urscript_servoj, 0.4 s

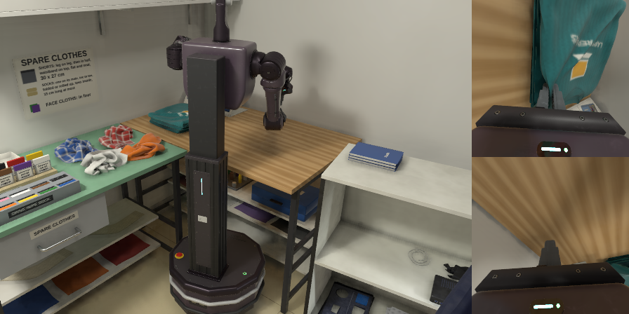R joints 17 0 -13 105 34 -104 116, 552 -154 976, 31 14 -94, -69 72 -12, 0. L joints 92 27 -125 93 -83 -24 143, 489 285 885, 19 54 -82, 26 78 57, 7. Torso joints 789. Base. Camera -1543 -659 1661, 85 31 -43, 35 -94 2
servoj([0.2955, -0.0010, -0.2287, 1.8296, 0.6003, -1.8092, 2.0262]) # right
rq_move(255) # right
servoj([1.5976, 0.4759, -2.1797, 1.6264, -1.4414, -0.4196, 2.4950]) # left
rq_move(240) # left
set_torso([0.789])
set_base([0.000, 0.000, 0.0000])

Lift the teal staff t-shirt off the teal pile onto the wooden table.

servoj([0.2913, 0.0009, -0.2214, 1.8361, 0.5994, -1.8124, 2.0201]) # right
rq_move(254) # right
servoj([1.5967, 0.4676, -2.1744, 1.6311, -1.4507, -0.4166, 2.5076]) # left
rq_move(241) # left
set_base([0.000, 0.000, -0.0002])
